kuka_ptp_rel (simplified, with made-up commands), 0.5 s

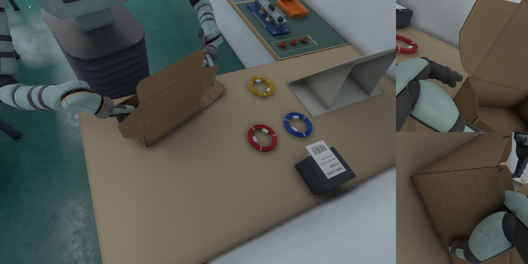R joints 28 31 -24 109 75 -77 -43, 488 -103 22, 52 3 -85, -6 100 -1, 5, tips 9 28 104, 17 45 103, 4 46 104. L joints 10 49 -19 111 100 -25 37, 463 164 86, 8 -96 -27, -100 -8 0, 81, tips 13 10 103, 18 -88 105, 3 -90 105. Torso joints 227. Base. Camera 855 -199 628, -34 38 -86, 61 79 10

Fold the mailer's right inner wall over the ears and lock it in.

R: GRIP(0.0)
L: PTP_REL {A1 1.06, A2 -5.97, A3 -4.07, A4 -4.21, A5 -2.66, A6 1.23, A7 -4.07}
